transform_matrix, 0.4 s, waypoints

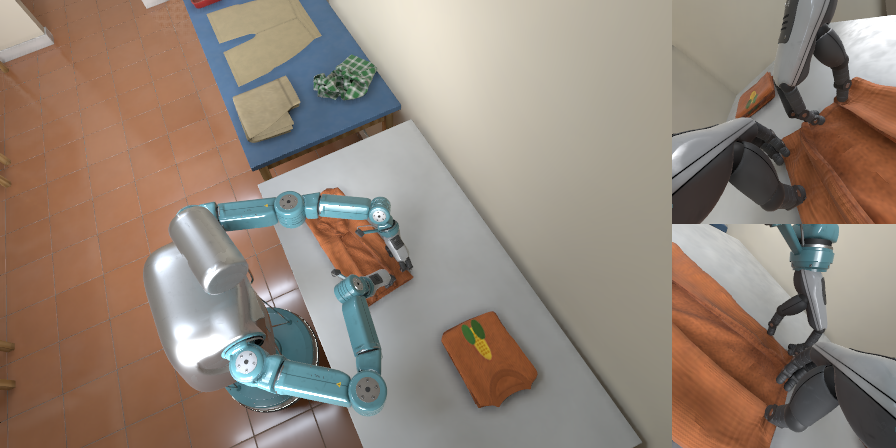R 533 -156 836, 0 0 -100, 100 7 0, 33, tips 15 23 124, 21 71 126, 4 71 125. L 634 -109 833, 0 0 -100, -14 99 0, 43, tips 15 -17 124, 21 -77 125, 4 -74 125. Base. Camera 347 -535 2118, 12 46 -88, 87 -47 -12
right matrix: -0.069 0.998 0.001 0.533 0.998 0.069 -0.001 -0.156 -0.001 0.000 -1.000 0.836; gripper: 0.033; thumb: 0.015 0.023 0.124; index: 0.021 0.071 0.126; middle: 0.004 0.071 0.125
left matrix: -0.991 -0.137 -0.001 0.634 -0.137 0.991 0.001 -0.109 0.001 0.001 -1.000 0.833; gripper: 0.043; thumb: 0.015 -0.017 0.124; index: 0.021 -0.077 0.125; middle: 0.004 -0.074 0.125
base: 0.000 0.000 0.000

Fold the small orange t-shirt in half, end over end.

right matrix: -0.072 0.997 0.001 0.535 0.997 0.072 -0.003 -0.156 -0.003 0.001 -1.000 0.842; thumb: 0.015 0.023 0.125; middle: 0.004 0.070 0.125
left matrix: -0.991 -0.137 -0.003 0.634 -0.137 0.991 0.000 -0.106 0.003 0.000 -1.000 0.838; gripper: 0.038; thumb: 0.016 -0.020 0.124; index: 0.021 -0.074 0.125
